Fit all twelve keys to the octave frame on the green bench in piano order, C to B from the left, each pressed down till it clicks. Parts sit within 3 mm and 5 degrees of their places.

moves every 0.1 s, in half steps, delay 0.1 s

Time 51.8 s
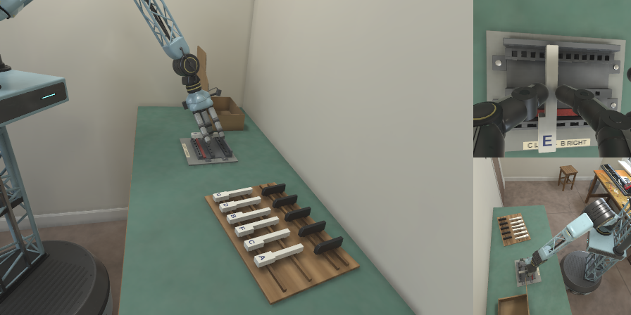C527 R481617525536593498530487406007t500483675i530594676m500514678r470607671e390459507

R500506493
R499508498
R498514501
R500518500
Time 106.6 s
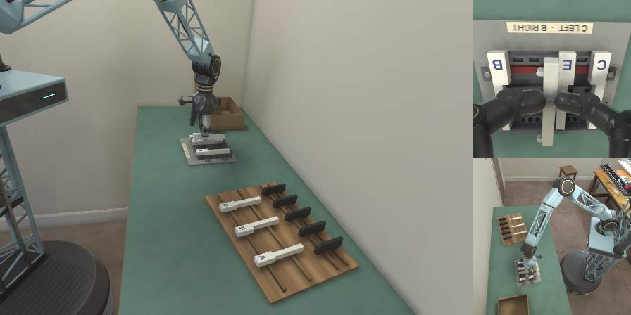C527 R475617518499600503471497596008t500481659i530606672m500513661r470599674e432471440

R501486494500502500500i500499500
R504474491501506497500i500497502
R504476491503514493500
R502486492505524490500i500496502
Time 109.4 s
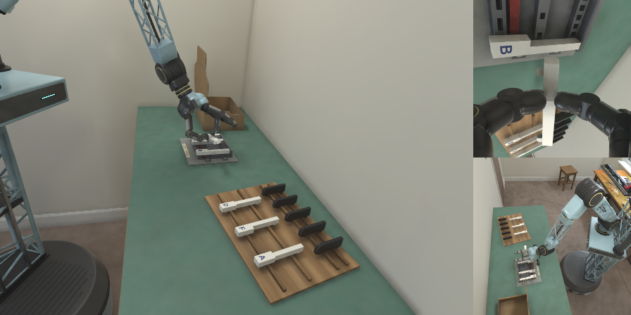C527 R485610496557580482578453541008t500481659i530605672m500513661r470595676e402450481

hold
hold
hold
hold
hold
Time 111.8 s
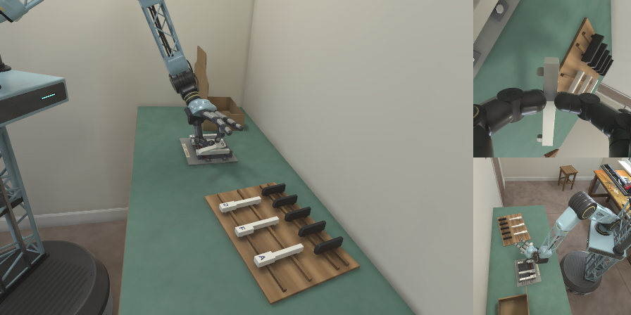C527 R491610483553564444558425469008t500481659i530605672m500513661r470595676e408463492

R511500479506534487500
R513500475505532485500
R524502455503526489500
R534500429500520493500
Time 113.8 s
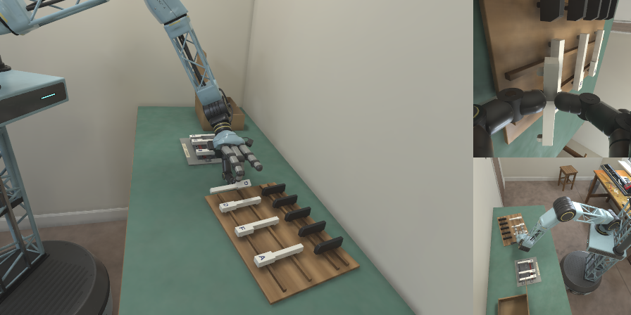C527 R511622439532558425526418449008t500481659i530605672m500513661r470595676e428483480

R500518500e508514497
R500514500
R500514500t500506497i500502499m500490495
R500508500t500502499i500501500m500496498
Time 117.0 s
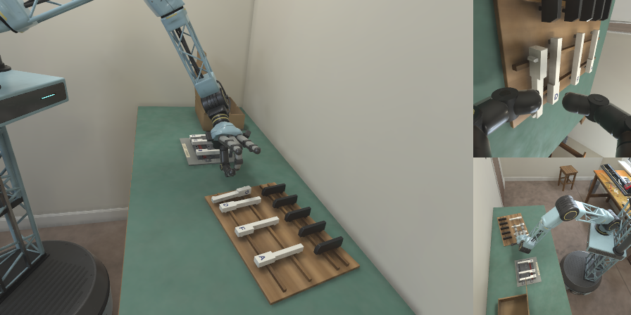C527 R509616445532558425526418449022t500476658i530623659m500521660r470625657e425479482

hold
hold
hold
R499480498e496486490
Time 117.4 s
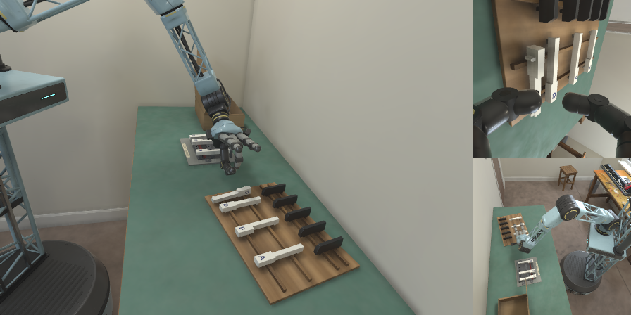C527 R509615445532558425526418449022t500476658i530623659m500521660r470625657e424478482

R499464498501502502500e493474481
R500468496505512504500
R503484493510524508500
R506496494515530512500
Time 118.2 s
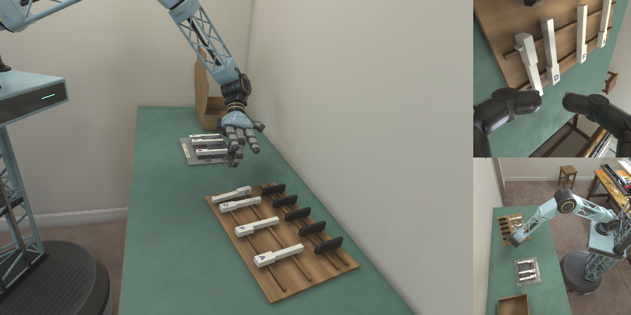C527 R509609444503570429516429431022t500476658i530623659m500521660r470625657e429476469

R505498490516534514500
R504498488517534513500
R504500488517532513500e531534443
R503500486516532514500
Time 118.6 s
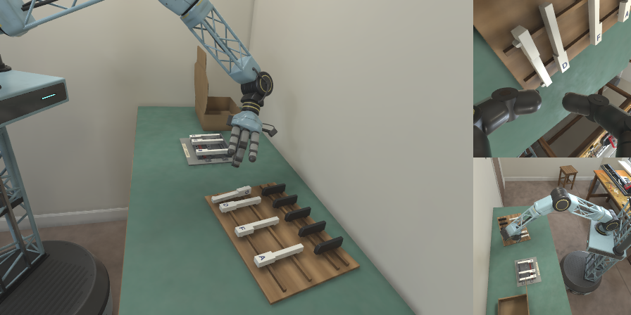C527 R509609442480577439503439421022t500476658i530623659m500521660r470625657e435482459

R503500486517534515500
R501502487518534514500
R501500487517534513500
R502500485518534510500
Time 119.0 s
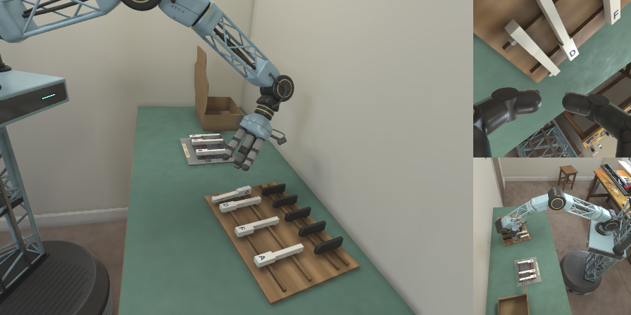C527 R509609440460581457489449415022t500476658i530623659m500521660r470625657e441490448

R503500486519534507500
R500500486518532503500
R499500487519532500500
R499500487521534499500
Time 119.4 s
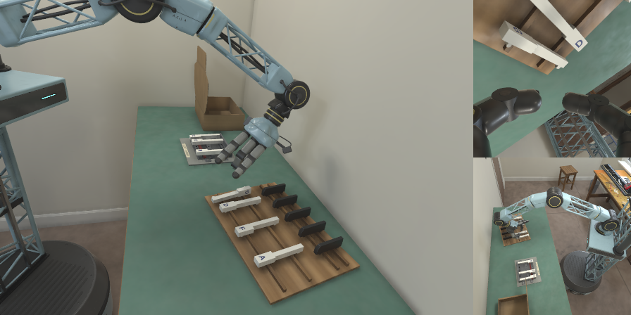C527 R509609438449583479470459414022t500476658i530623659m500521660r470625657e444496438

R499500484522534498500
R499498484522534498500
R499498487521534499500
R499500487521534499500e492496430
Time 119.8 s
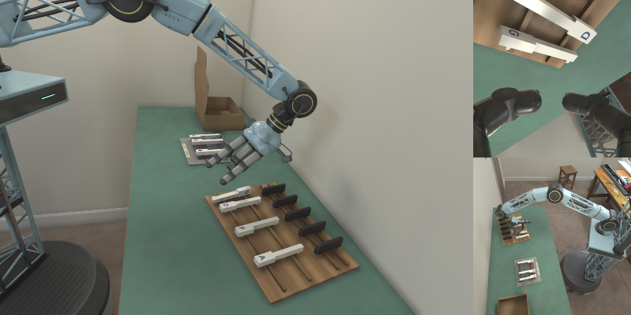C527 R509608436448585505448473419022t500476658i530623659m500521660r470625657e443495425

R498502485522534498500
R498500485522534498500
R498500485521532499500
R499500487521532499500
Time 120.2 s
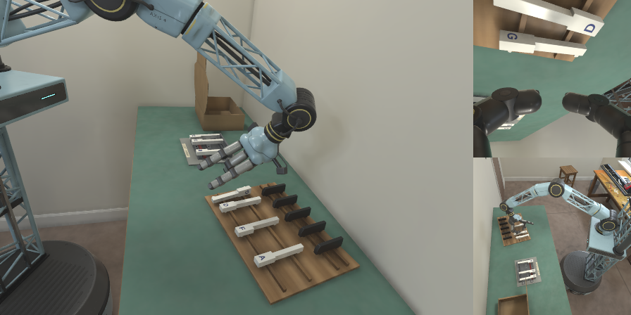C527 R509609434453583530429484431022t500476658i530623659m500521660r470625657e441493411

R498502485521534496500
R497502488520532497500
R497506492518526498500
R499522494511516498500
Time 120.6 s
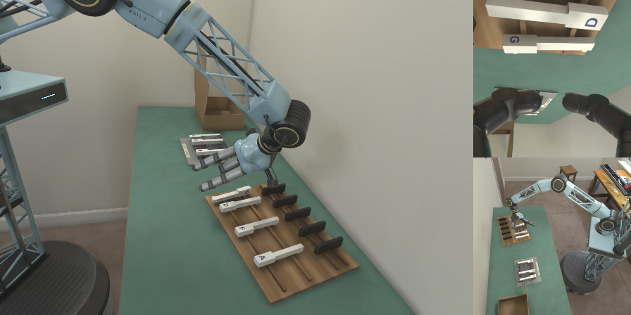C527 R509609432464578551415494448022t500476658i530623659m500521660r470625657e437491399

R498532497504506500500
R499522498
hold
R499500498
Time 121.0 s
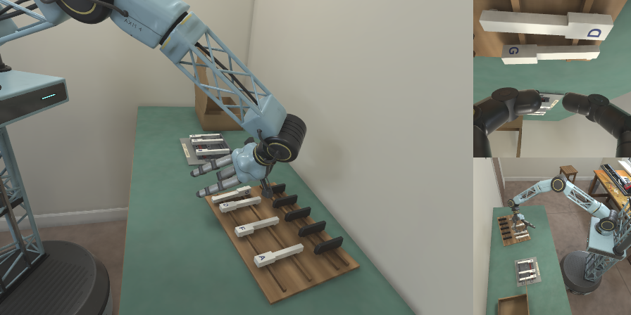C527 R509614431467576555412496452022t500476658i530623659m500521660r470625657e436494395

hold
hold
Rt500493508m500508508
Rt500472519m500529518
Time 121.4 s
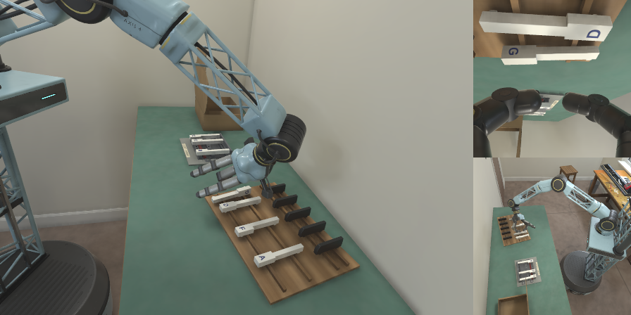C527 R508614431467577555412496452022t500476658i530623659m500521660r470625657e436494395

Rt500450520m500547519
Rt500440511m500554511
Rt500458502m500538502
Rt500477497m500525497
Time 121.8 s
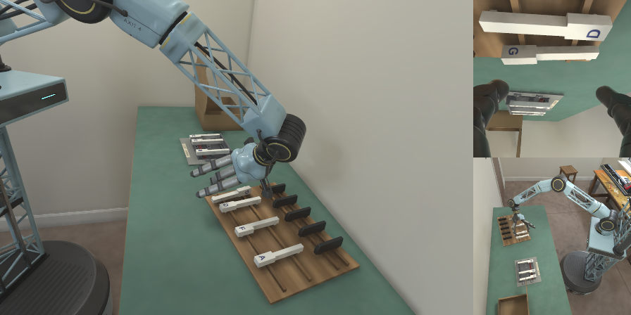C527 R508614431467577555412496452125t500425680i530623659m500573681r470625657e436494395

Rt500488497
hold
R500502500t500497499m500501500
R501514502t500500499
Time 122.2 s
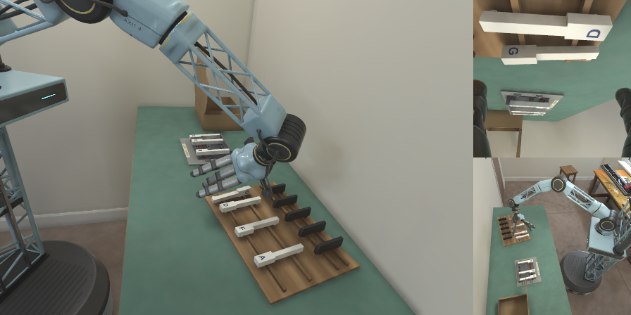C527 R508614431467577555412496452152t500408676i530623659m500590678r470625657e436494395

R499528503m500499500
R499536503500498500500t500500499
R499536503e508528495
R499532503
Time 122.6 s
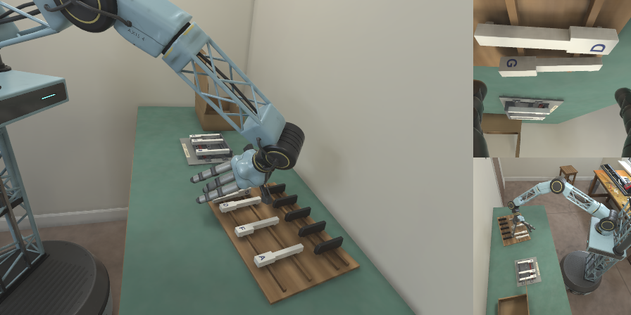C527 R508620432466577555413496451152t500409676i530623659m500589678r470625657e438497395

R498526501
R500522500
R500522500
R500522500
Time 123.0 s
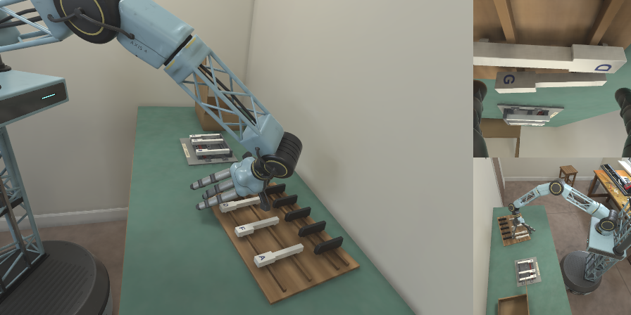C527 R508626432466577555413496451152t500409676i530623659m500589678r470625657e439502394

R500520500
R500512500
hold
hold
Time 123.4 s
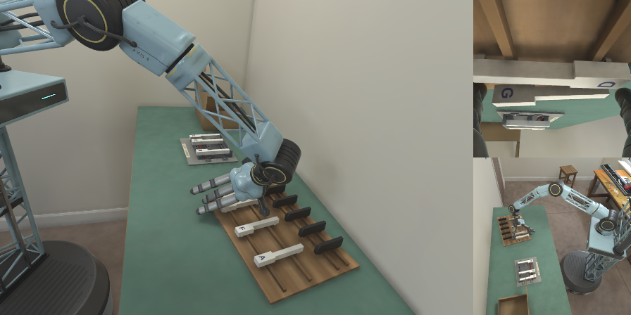C527 R508629432466577555413496451152t500409676i530623659m500589678r470625657e440505394

Rt500504500i500502498m500496500
Rt500506500m500495500
Rm500495500
Rt500504500m500496500
Rt500504500m500496500
Rm500496500
Rt500503500m500496500
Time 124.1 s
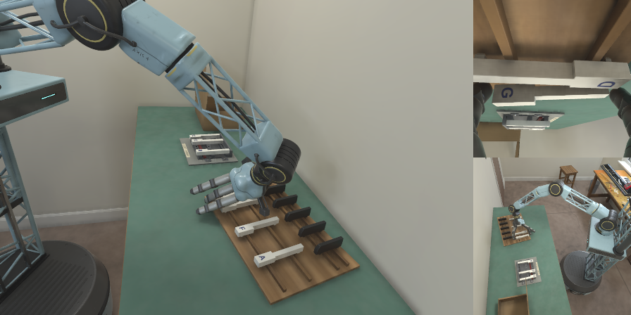C527 R508629432466577555413496451142t500416676i530622659m500581678r470625657e440505394

Rt500503500m500496500
Rt500503500m500496500
Rt500503500m500496500
Rt500501500
Rt500506502i500500499m500488502r500495504
Rt500513503i500496503m500479503r500493506
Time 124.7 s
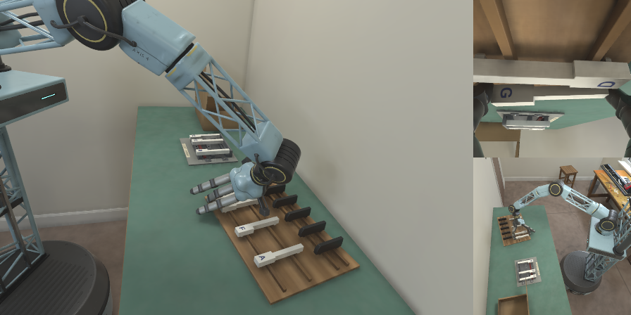C527 R508629432466577555413496451133t500420676i530622659m500576678r470625657e440505394

Rt500516503i500493506m500476503r500493506
Rt500518503i500493505m500475502r500492506
Ri500495504r500492506
R500492500t500517502i500496503r500492506
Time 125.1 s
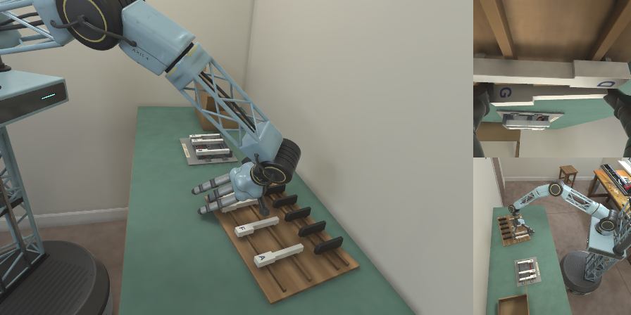C527 R508629432466577555413496451129t500421676i530613666m500573679r470617663e440505394

R500478500i500494504r500492505
R500466500i500497502r500492505
R498460501r500492505
R500462500i500499501r500492505
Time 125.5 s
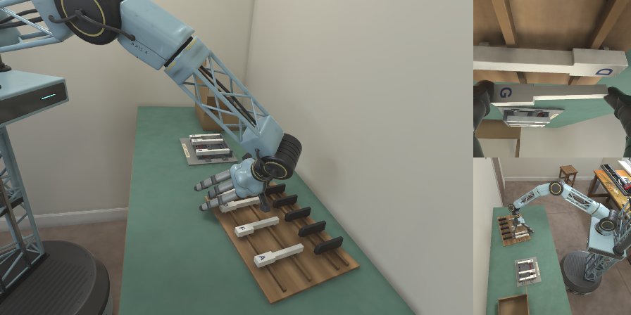C527 R508625432466577555413496451129t500421676i530607671m500574679r470607670e439501394

R500466500r500492504
R499478498
R500490500i500501499
R500496500i500501499r500497501
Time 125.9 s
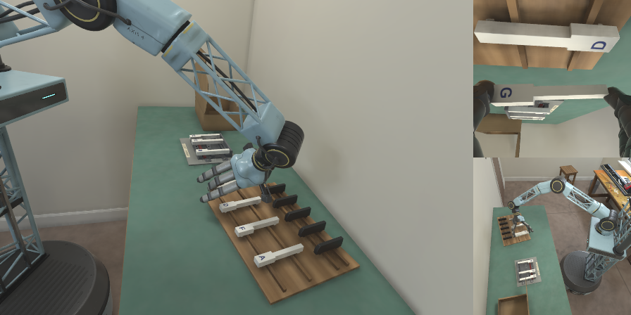C527 R508618432466577555413496451129t500421676i530607671m500574679r470599675e438497395

hold
Ri500497501
R500498500499500498500i500496502
R500492500493500497500i500495503
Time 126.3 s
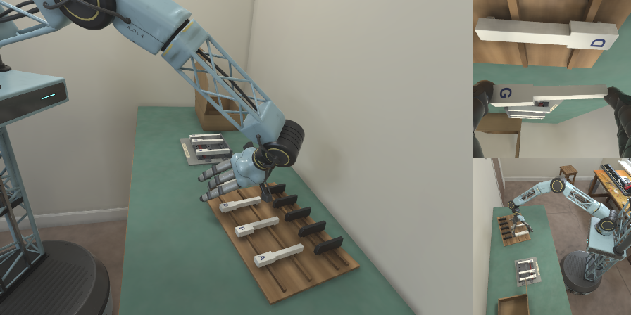C527 R508618432466577555413496451129t500421676i530607671m500574679r470595676e437496395

R499488503486500492500i500494503
R499492506478502488500
R497496507472502485500
R496496505466502483500i500497501
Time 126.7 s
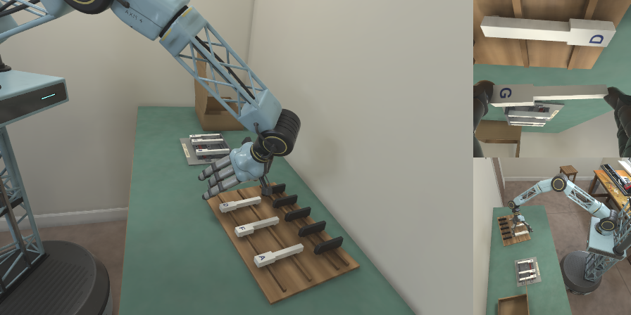C527 R508616432471583547412496452129t500421676i530599674m500574679r470595676e436489399

R497496507465502482500e479430560
R497496507465502482500i500497501
R496498505465502482500
R498498508463502483500
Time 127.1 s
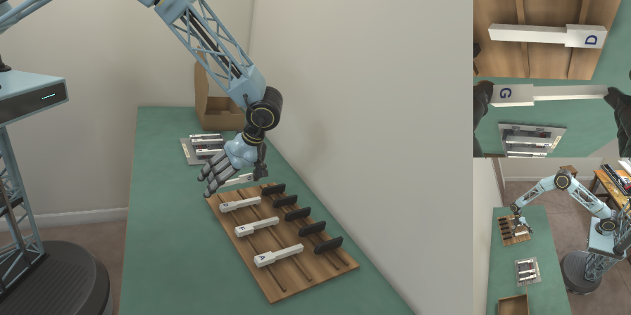C527 R508616433483595526411496455129t500421676i530596676m500574679r470595676e432475411

R496500509463502483500
R497500507465502482500
R496500505465502482500
R497498507463502483500e482480608
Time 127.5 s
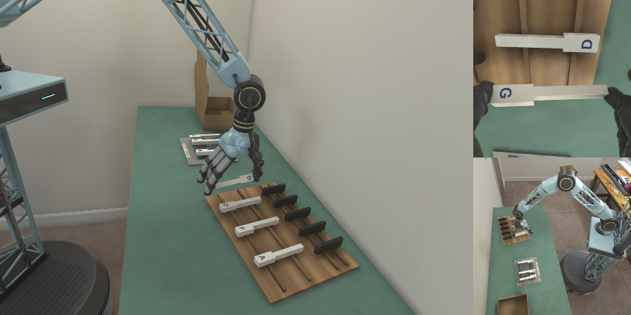C527 R508616433496600502410497457129t500421676i530595676m500574679r470595676e428465430

R496500509467502485500
R497502507474502488500
R498502504479502489500
R498502504480500491500e485510597
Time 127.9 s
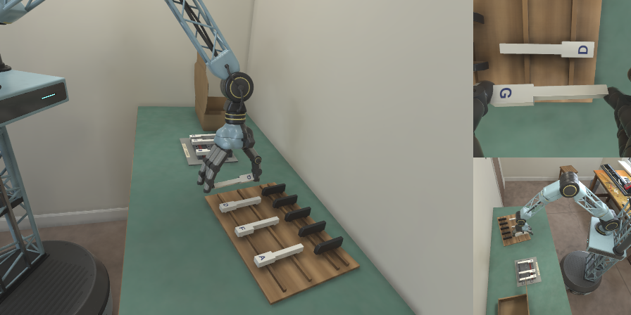C527 R507616434507598480409498459129t500421676i530595676m500574679r470595676e425462450

R498502504480500491500e482520615
R497502507480502491500
R499502506480502491500
R499502503479502492500
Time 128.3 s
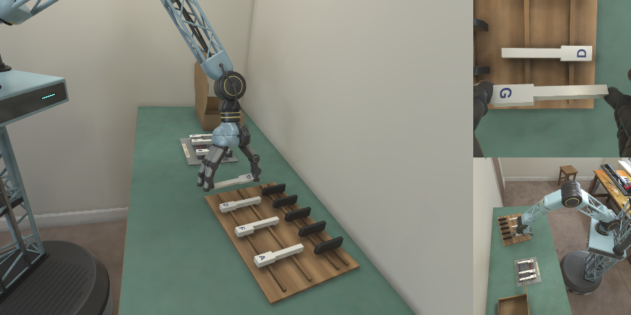C527 R507616435513594467409499460129t500421676i530595676m500574679r470595676e421465470

R496504505479502492500
R497504507478500490500
R498504504475500490500
R499504506475502490500
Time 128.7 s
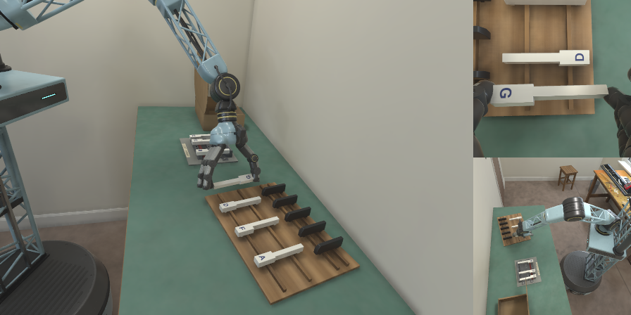C527 R507616435518587454408499461129t500421676i530595676m500574679r470595676e416474493

R497504507472502489500
R498504504472502489500
R497506507472502489500
R499508506474502488500
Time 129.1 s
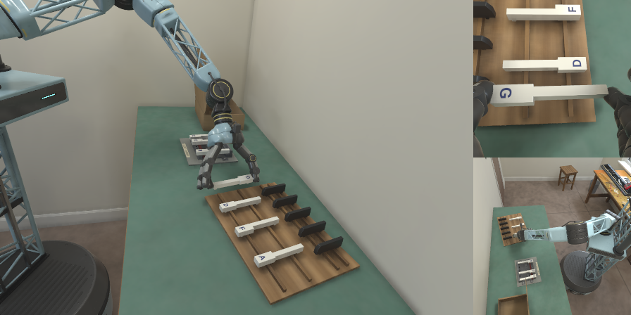C527 R507616435524575439407498462129t500421676i530595676m500574679r470595676e407494518

R498518504480500491500e457618571
R498532501e478590540
R501530497e491560520
Re497524507
